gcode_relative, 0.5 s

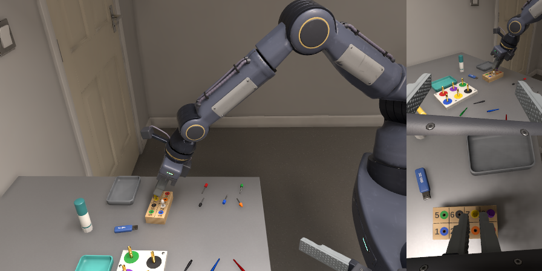R 661 -56 64, 45 4 -89, 9 -100 0, 13. L 358 270 229, 83 -55 -7, -56 -82 -12, 110. Camera 400 592 647, 18 -83 -53, -98 -18 -4

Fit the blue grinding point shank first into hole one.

T1 G91 G1 X-19.0 Y-4.3 Z10.3 A-9.4 B12.2 C11.5 S15.6
